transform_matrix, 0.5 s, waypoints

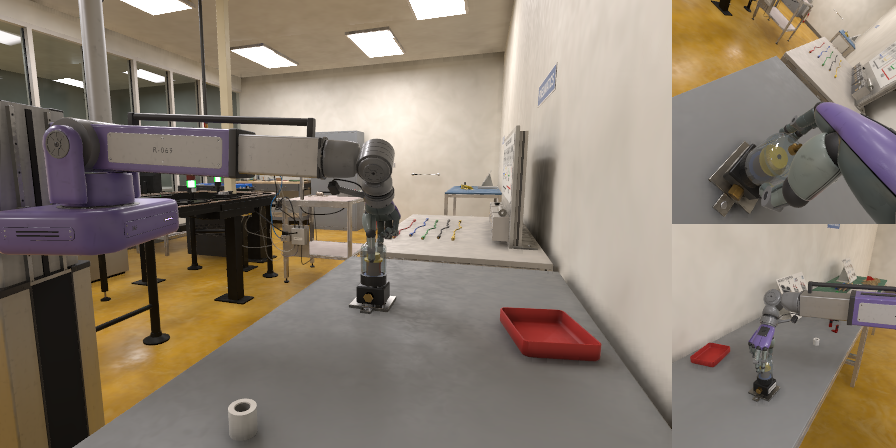R 670 28 123, -1 0 -100, 16 99 0, 67, tips 15 7 122, 24 89 123, 6 88 123, -8 29 72, -17 31 64. Base. Camera 642 -842 312, -7 99 -14, 100 7 -1
matrix: -0.988 0.157 -0.005 0.670 0.157 0.988 -0.002 0.028 0.005 -0.003 -1.000 0.123; gripper: 0.067; thumb: 0.015 0.007 0.122; index: 0.024 0.089 0.123; middle: 0.006 0.088 0.123; ring: -0.008 0.029 0.072; little: -0.017 0.031 0.064
base: 0.000 0.000 0.000

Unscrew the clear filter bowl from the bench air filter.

matrix: -0.282 0.959 -0.004 0.669 0.959 0.282 0.000 0.029 0.001 -0.004 -1.000 0.123; gripper: 0.065; thumb: 0.015 0.008 0.122; index: 0.024 0.087 0.123; middle: 0.007 0.088 0.123; ring: -0.009 0.031 0.077; little: -0.018 0.032 0.071
